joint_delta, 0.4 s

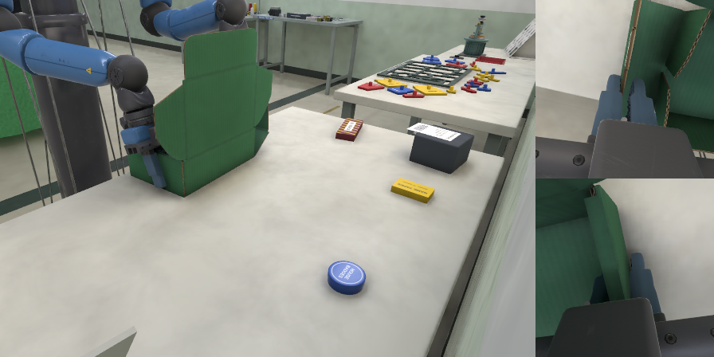R joints -19 -7 93 -6 -67 19, 445 -116 22, 34 1 -94, 2 -100 0, 14. L joints -6 -8 114 -4 -99 8, 405 199 123, 13 6 -99, 5 -100 -6, 11. Torso joints 774. Base. Camera 1029 -570 408, -50 73 -47, 81 59 4

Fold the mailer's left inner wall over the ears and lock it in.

R500500485494518511495 L718516514731456361541 B500500500
